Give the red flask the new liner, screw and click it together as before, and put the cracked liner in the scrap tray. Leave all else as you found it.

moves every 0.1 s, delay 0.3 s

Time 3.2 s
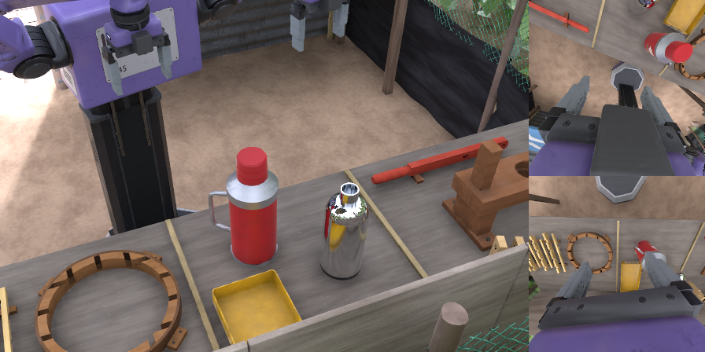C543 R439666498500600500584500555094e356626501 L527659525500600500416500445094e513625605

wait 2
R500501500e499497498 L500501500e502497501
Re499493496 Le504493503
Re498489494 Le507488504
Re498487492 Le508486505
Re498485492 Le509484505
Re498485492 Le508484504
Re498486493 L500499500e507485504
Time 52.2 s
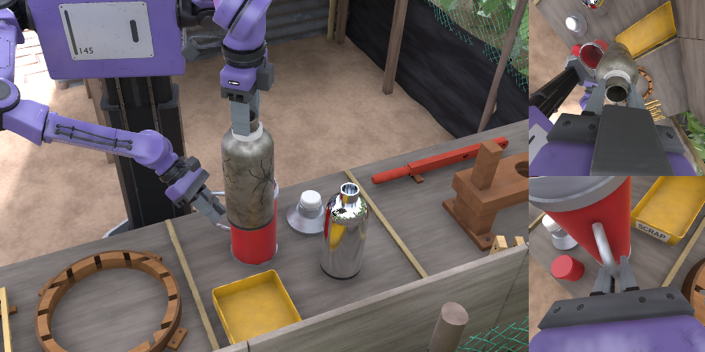C543 R473751488568567469459500409014e357685508 L491664452500600500468500405039e473614535

L499567483
L499564490
L500559495
L500546499
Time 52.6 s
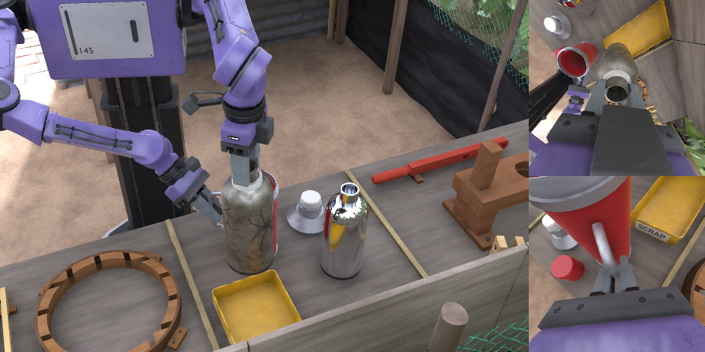C543 R473751488568567469458500409014e357685508 L490683442500600500468500405039e474625525

L500533500
L500518501
hold
hold
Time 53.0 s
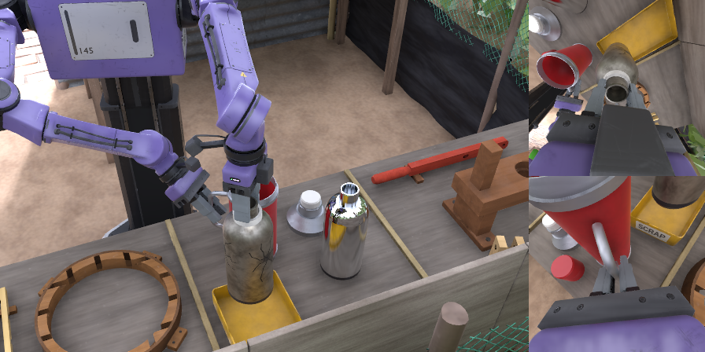C543 R473751488568567469458500409014e357685508 L490700440500600500468500405039e474630522

L500500501
hold
L500499501
L501499498
L504499494
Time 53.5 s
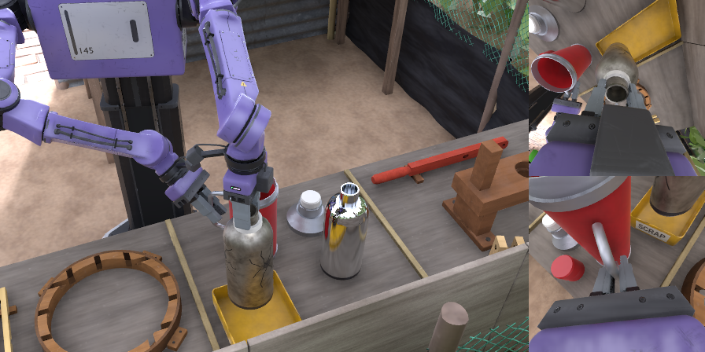C543 R473751488567567469458500409014e357685508 L490702441500600500468500405039e474630521

L505506491
L505516491
L503527494
L501535498
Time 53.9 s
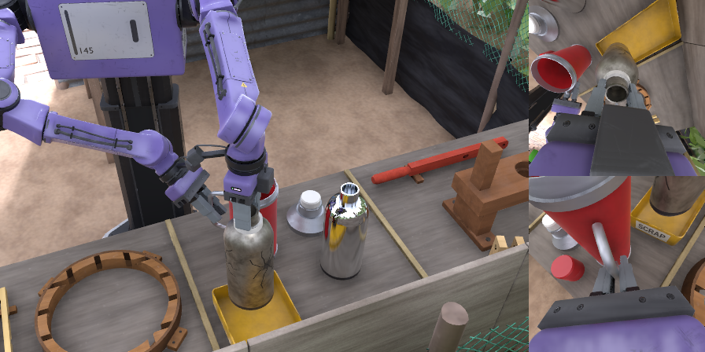C543 R473751488567567469458500409014e357685508 L491702440500600500468500405039e474633520

L500534500
L500528501
L500518501
L500510501
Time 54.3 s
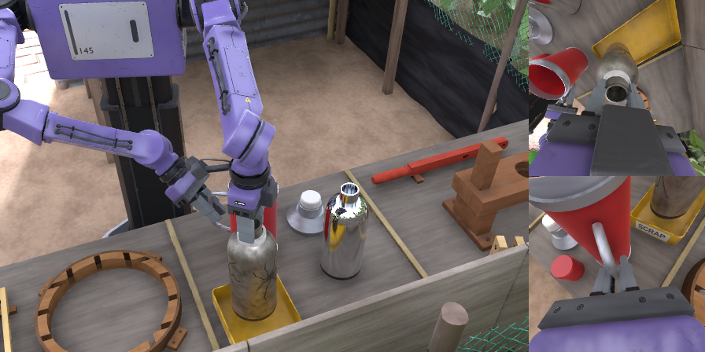C543 R473751488567567469458500409014e357685508 L492711437500600500468500405039e475638518

hold
hold
hold
hold
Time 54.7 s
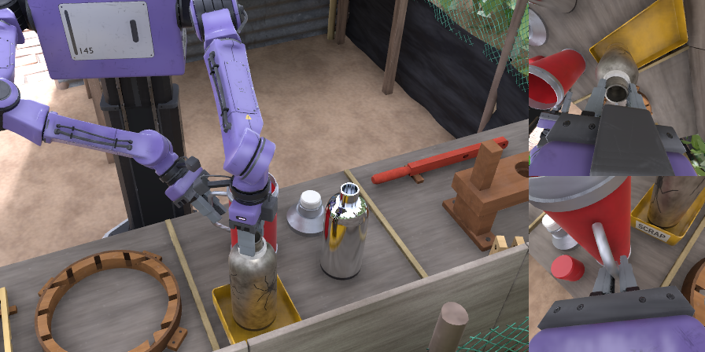C543 R473751488567567469458500409014e357685508 L492717438500600500468500405039e475640517

L500500500500500500539
hold
hold
hold
hold
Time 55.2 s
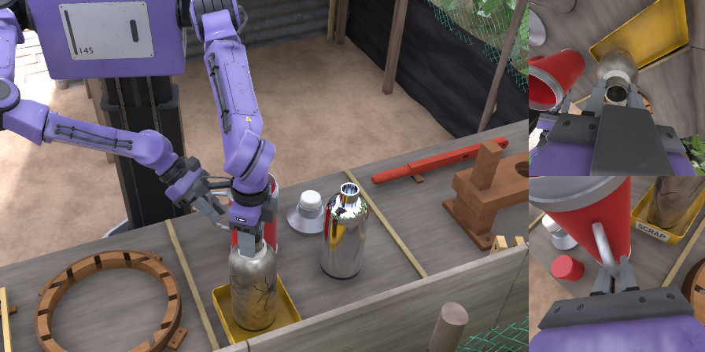C543 R473751488567567469458500409014e357685508 L492718437500600500468500405060e475640517

hold
L500503501
L500506501
L501509501
L501509500
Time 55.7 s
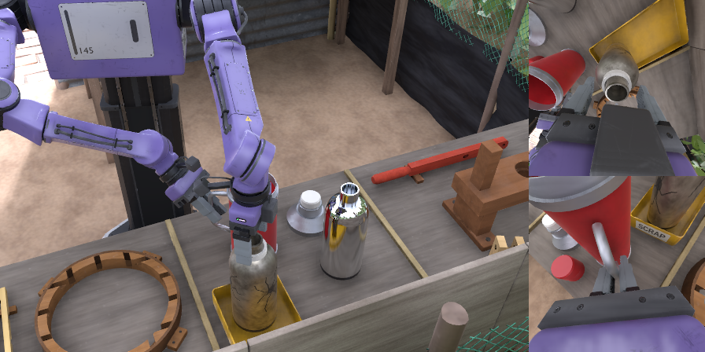C543 R473751488567567469458500409014e357685508 L492718438500600500468500405078e475640517

L501507500
L500505500
hold
L500501500
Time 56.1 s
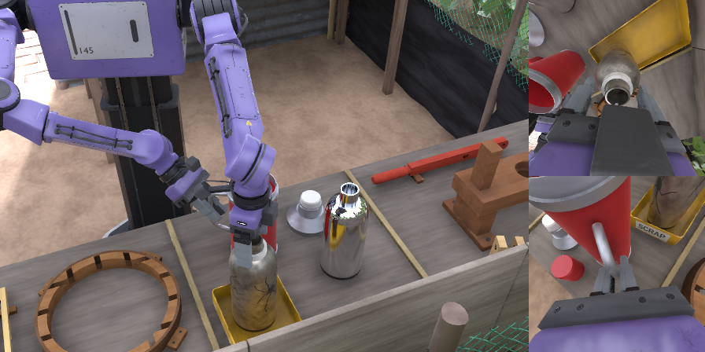C543 R473751488567567469458500409014e357685508 L492721438500600500468500405078e475641516

hold
L500500500500500500470
hold
hold
hold
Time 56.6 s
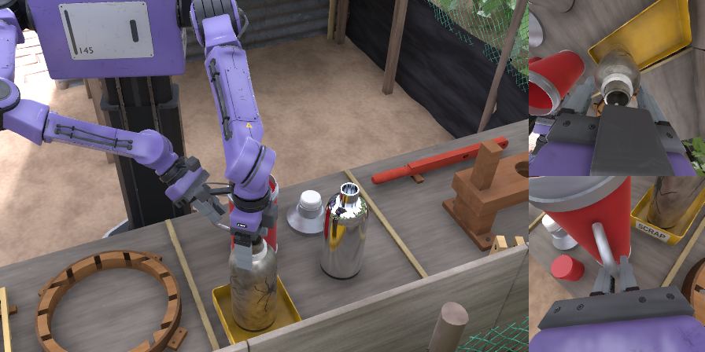C543 R473751488567567469458500409014e357685508 L492721438500600500468500405078e475642516

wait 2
L500494500
L500486500
L500473500
L501464501
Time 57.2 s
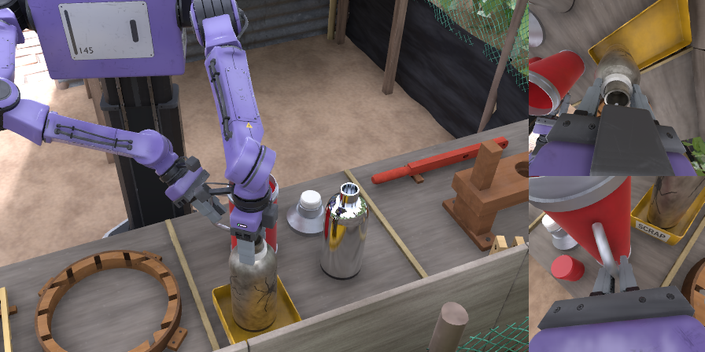C543 R473751488567567469458500409014e357685508 L492721438500600500468500405053e475642516

L506462504
L513467510
L527475519
L541482528
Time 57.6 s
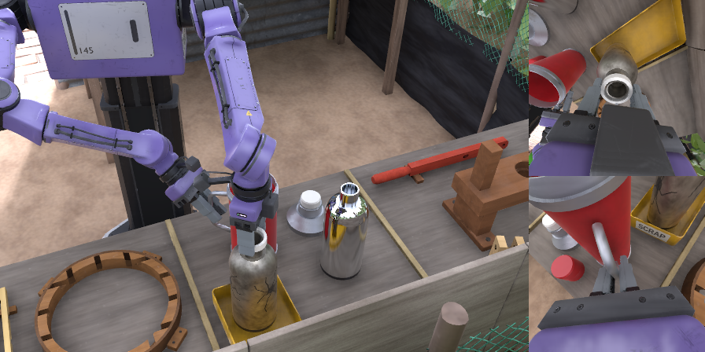C543 R473751488567567469458500409014e357685508 L493712438500600500468500405053e476638518

L551488535
L556492538
L557495540
L558497540e522483519
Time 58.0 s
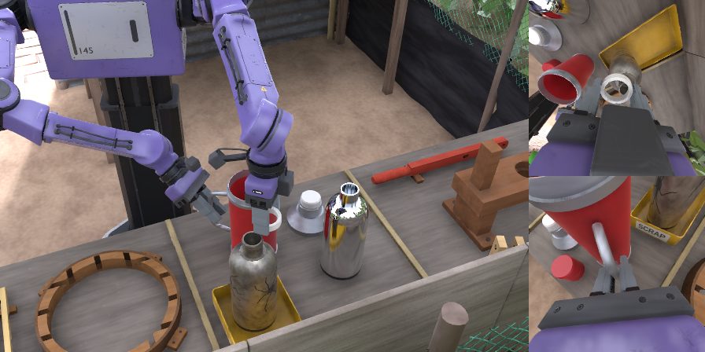C543 R473751488567567469458500409014e357685508 L504705445500600499468499405053e480629523

L558498540
L558499540
L554499538
L549499535
